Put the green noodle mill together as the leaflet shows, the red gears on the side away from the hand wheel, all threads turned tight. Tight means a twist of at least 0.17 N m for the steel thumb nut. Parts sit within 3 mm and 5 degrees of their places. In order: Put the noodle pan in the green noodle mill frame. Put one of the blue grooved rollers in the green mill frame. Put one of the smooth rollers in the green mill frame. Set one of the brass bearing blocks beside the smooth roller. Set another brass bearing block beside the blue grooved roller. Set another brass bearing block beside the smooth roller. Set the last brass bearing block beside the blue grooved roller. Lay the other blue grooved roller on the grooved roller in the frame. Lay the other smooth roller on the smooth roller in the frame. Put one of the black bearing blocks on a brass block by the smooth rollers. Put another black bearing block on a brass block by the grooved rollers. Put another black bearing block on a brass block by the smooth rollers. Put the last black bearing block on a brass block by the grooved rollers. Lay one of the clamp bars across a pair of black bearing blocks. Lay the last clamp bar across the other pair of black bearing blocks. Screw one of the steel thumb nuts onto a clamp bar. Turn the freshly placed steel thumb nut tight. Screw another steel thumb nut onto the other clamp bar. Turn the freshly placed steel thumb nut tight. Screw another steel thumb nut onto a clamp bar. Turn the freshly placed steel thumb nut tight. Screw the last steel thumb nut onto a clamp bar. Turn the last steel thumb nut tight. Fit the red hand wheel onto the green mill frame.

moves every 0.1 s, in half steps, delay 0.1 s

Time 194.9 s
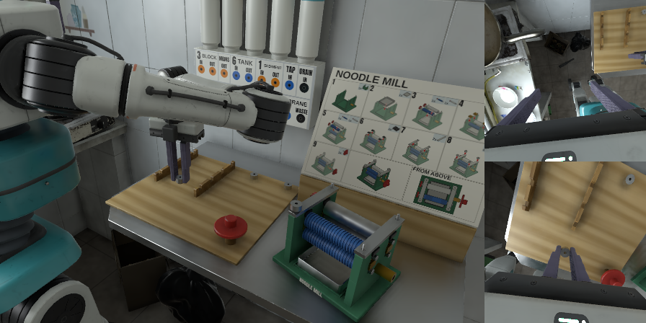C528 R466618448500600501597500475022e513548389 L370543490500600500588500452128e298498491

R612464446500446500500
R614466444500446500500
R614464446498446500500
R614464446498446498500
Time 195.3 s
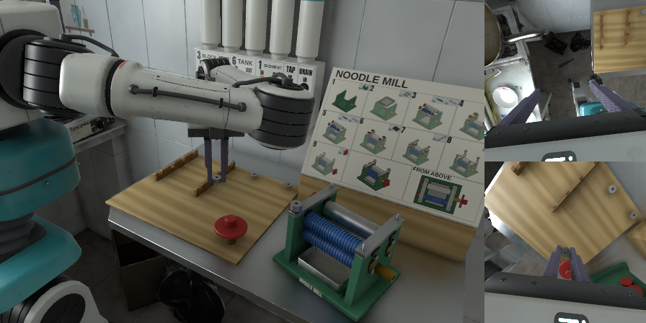C528 R495609434499600501598501520022e516537360 L370543490500600500588500452128e298498491

R614466446498446498500
R612466446498446500500
R614464446500446500500
R614464446500446498500
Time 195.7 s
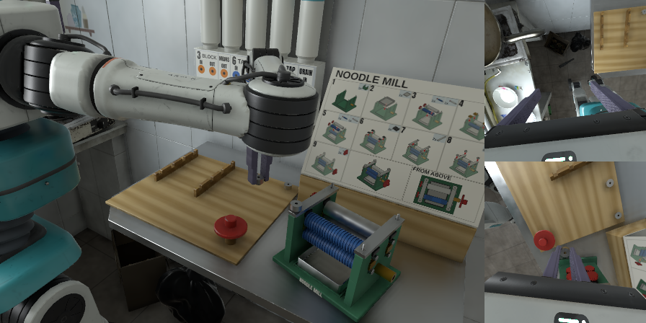C528 R517602424500600500585500553022e514533349 L370543490500600500588500452128e298498491

R612464446498446498500
R614466446498446498500
R614466446500446500500
R614466446500446498500
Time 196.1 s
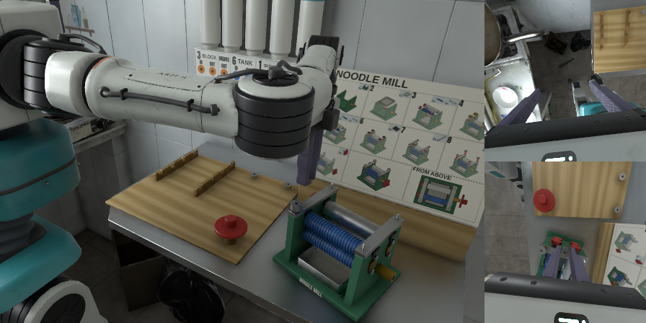C528 R545593410499600500552500585022e512531343 L370543490500600500588500452128e298497491

R613470448498446498500
R613474450498446498500
R604480454498450498500e517496546
R590490460499458496500e516492550
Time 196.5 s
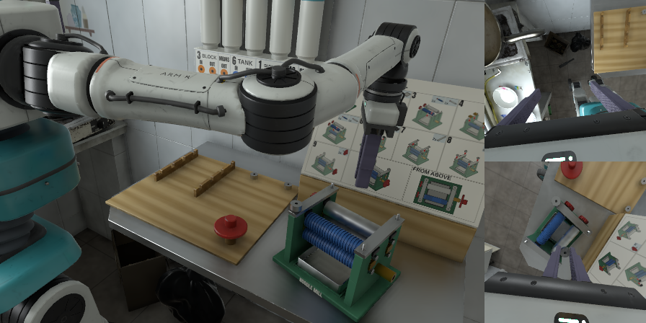C528 R570586398499600501515499599022e515531351 L370543490500600500588500452128e298497491

R563502470497470495500e510496541
R538514484496480497500e506502528
R519516496498490498500e503502515
R508514502
